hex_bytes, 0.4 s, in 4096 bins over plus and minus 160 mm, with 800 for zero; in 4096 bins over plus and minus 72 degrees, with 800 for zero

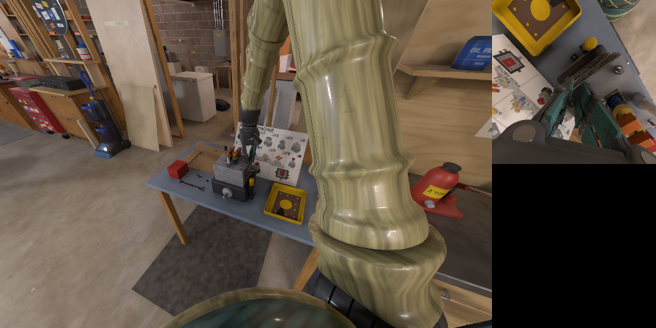R 15 468 652, 0 100 1, -97 0 -22, 15. Base. Head -32 38. Camera 683, 0 62 79, 100 0 0

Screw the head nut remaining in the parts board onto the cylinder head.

7D07718007F7803319C1B800800800800800
